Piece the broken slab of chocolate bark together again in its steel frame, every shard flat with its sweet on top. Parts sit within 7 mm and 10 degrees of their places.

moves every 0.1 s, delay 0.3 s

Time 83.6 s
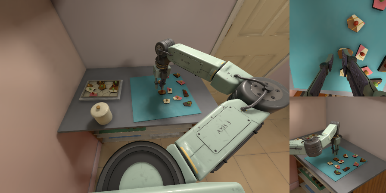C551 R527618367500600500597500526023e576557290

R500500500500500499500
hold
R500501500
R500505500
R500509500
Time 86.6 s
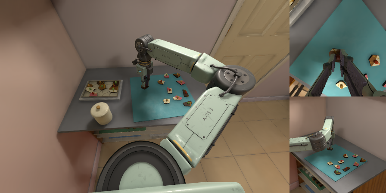C551 R493614371500600500550500586011e558557313

R434500507501461501500
R432500507501460501500
R434501508501461500500
R433502508501460500500
R435503508501461501500
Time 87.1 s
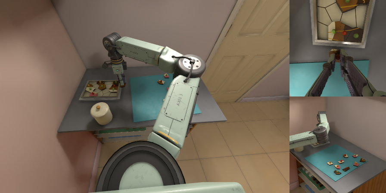C551 R456614376500600499477501597011e530559331

R442504507500465501500
R451504506501471500500
R469504504501481501500
R484503502501490501500
R495502502
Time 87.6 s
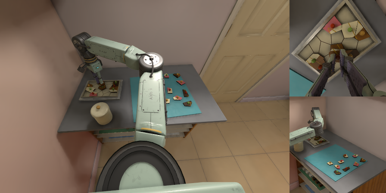C551 R422616380501600499419501559011e498562337

hold
hold
hold
R501503501
R501507501
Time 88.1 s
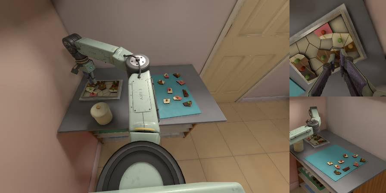C551 R415617381500600500412500547011e494563337

R501510501
R500511500
R500509500
R500507500
R500505500
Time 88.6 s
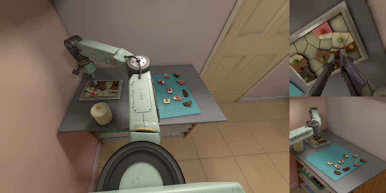C551 R415621381500600500412500547011e494565338

R500503500
hold
R500501500
hold
hold
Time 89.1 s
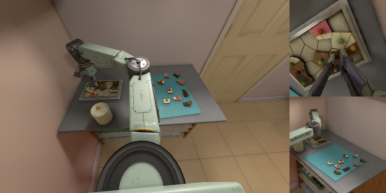C551 R415623381500600500412500547011e495566338

R500501500500500500508
hold
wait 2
R500500500500500500504
hold
R500497500500500500487
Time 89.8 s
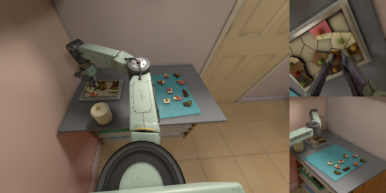C551 R415624381500600500412500547019e495566338

R500493500
R502488500
R506483501
R519483502500500500511
R536486503
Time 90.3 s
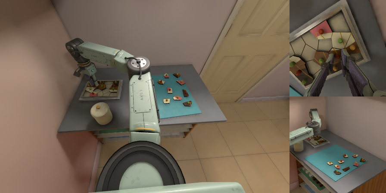C551 R415621381500600500412500547011e495565338

R552491506
R561496507
R566500507e555504491
R568501507
R567501507
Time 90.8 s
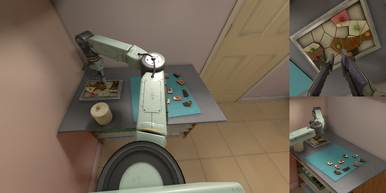C551 R437614383500600501412500547022e514561336

R567500507
R569500507
R568500507
R568500507
R567500507
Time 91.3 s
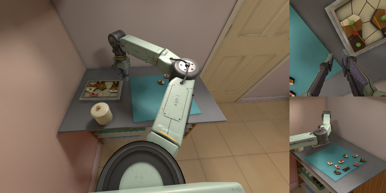C551 R474615387499600500412499547022e542563326

R568501507
R566503507
R562506507
R557509506500500499500
R542510504
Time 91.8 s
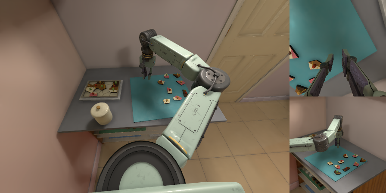C551 R511615390499600500412499547022e559564314

R525508502
R510504501
R503501501
hold
hold
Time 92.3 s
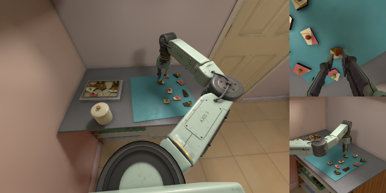C551 R531620392500600500412500547022e565567308

hold
R500505500
R500510500
R500512500
R500512500500500500496
R500509500
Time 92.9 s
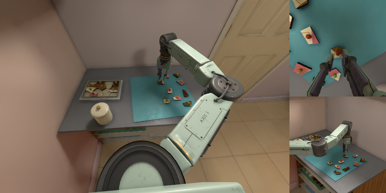C551 R531622392500600500412500547022e565568308

R500505500
R500502500
hold
R500500500500500500491
hold
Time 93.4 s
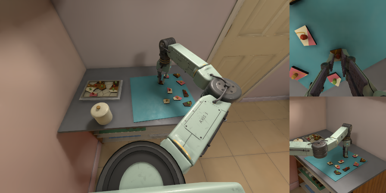C551 R531626392500600500412500547018e565569308

hold
hold
hold
R500500500500500500497
hold
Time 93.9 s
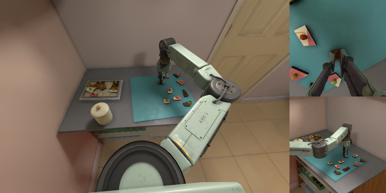C551 R531626392500600500412500547011e565569308

hold
R500494500
R499488500
R495482499500502500500
R489479497500507500500
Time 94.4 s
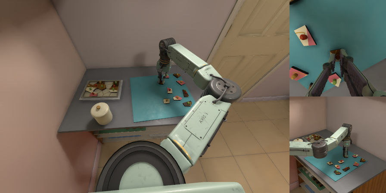C551 R531626392500600500412500547011e565569308

R475481494500517500500
R459486491500527500500
R444492488500535500500e487496512
R437498485500540500500
R436501485500542501500
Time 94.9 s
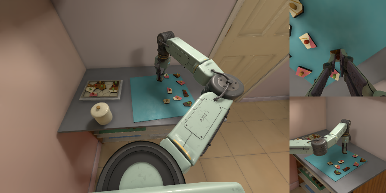C551 R523616390500600500422500562011e563564310

R435500485500543501500
R435500485499543501500
R434500484499543501500
R436500485500542500500
R434499485500543500500
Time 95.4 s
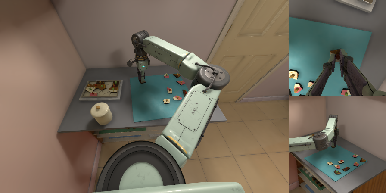C551 R489615382500600500487500599011e550560320

R436501485500543501500
R436502485500543501500
R443504487500537501500
R452505489501531501500
R469504493500521500500
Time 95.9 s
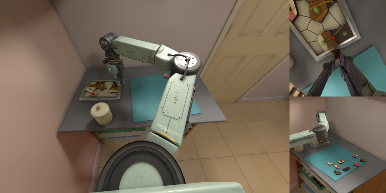C551 R453615374501600500562500578011e528556331

R485503497500511500500
R495502499500505501500
hold
hold
R500503500
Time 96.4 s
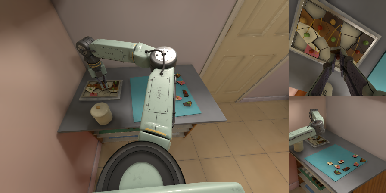C551 R434617370501600500589500546011e517555334

R500507500
R500510500
R500510500
R500509500
R500508500
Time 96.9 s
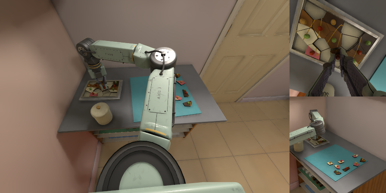C551 R434619370500600500589500546011e517556334

R500505500
R500503500
hold
R500501500
hold
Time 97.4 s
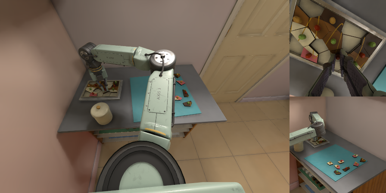C551 R434623370500600500589500546011e517558335

hold
R500501500500500500508
hold
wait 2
R500500500500500500504
hold
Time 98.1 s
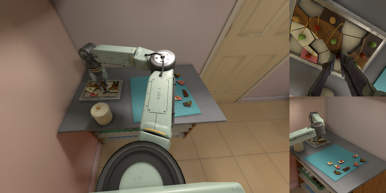C551 R434624370500600500589500546019e517558335

R500497500500500500487
R500493500
R502488500
R505484499
R516483496500499500510
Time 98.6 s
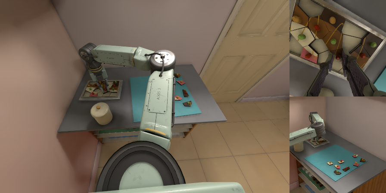C551 R434622370500600500589500546023e517557334

R531486493500497500500
R545491491500496500503
R553497489500496500500
R558499488500495499500e551502477
R560500488499495499500
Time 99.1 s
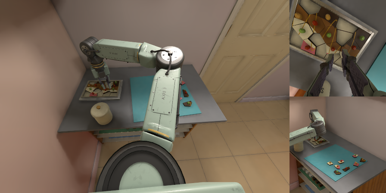C551 R444615368500600500587500549028e529553330

R559501488499495500500
R559501488499495500500
R560500487499495499500
R559500488499496499500
R559500488500496500500
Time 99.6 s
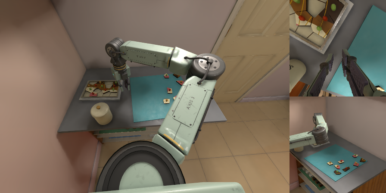C551 R476615361499600501583500556022e557554313

R560500488500495500500
R559501488499495499500
R559504488499495499500
R555507489500496499500
R550509490500496499500
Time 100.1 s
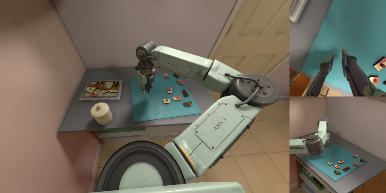C551 R508615354499600501577500563022e576557289

R536509492
R520508496499499500500
R509505498
hold
R500500500
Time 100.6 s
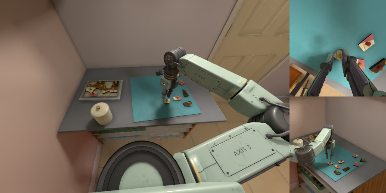C551 R534619348500600500573500568022e584561273

hold
hold
R500505500
R500509500
R500512500
R500511500500500500497
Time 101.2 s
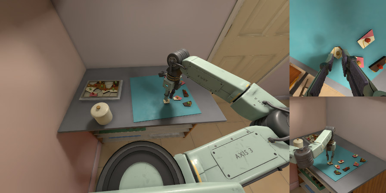C551 R535620348500600500573500568022e584562272

R499509500e501509501
R500506500e501507500
hold
hold
R500500500500500500490
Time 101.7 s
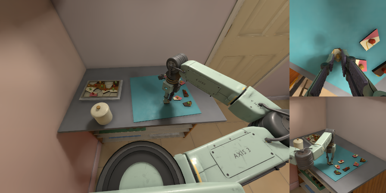C551 R535626348500600500573501569019e585565273

hold
hold
hold
hold
R500500500500500500497
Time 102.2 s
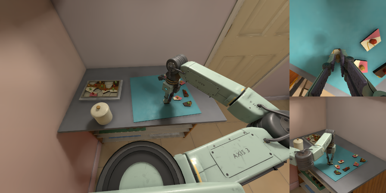C551 R535626348500600500573501568011e585565273

hold
hold
R500494500
R499488500
R496482501
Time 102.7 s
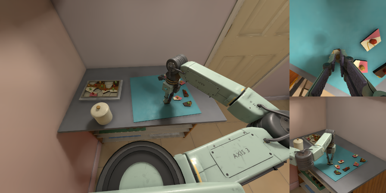C551 R535626348500600500573501568011e585565273

R490479502500501500500
R476481505500503500500
R462486507500505500500
R450493509500507500500
R443498510500508500500
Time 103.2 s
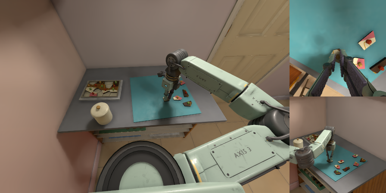C551 R530616349500600500574500567011e583560276

R439500511500508500500
R440500511500508500500
R441500511500508500500
R440500511501508501500
R441500511501508501500
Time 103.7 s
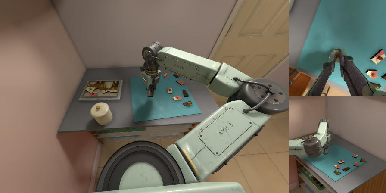C551 R502615354500600500582500557011e570554299

R440500511500508501500
R440500511500508500500e454500535
R441500511501508500500
R441500511501508501500
R441500511501508501500
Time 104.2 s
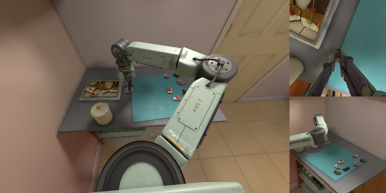C551 R469615361500600499590500543011e546552321

R440501511501508500500
R441502511501508500500
R449504510501507501500
R456505509501506501500
R472504506500504501500
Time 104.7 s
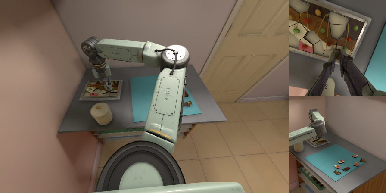C551 R436615367501600499596499529011e517553333

R486503503500502501500
R497502502
hold
hold
hold
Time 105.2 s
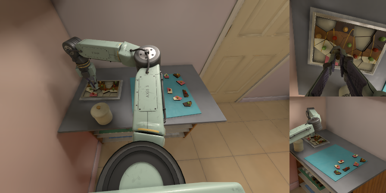C551 R419617370500600499598500521011e503555336

R500504501
R500508501
R500510500
R500509500
R500508500
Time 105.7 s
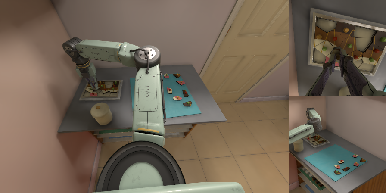C551 R419619370500600500598500521011e503556336

R500507500
R501506500
R501504500
hold
hold
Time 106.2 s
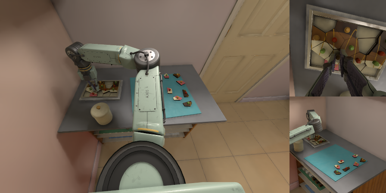C551 R419623370500600500598500521011e503558336

R499501500500500500508
hold
R500500500
hold
R500500500500500500504
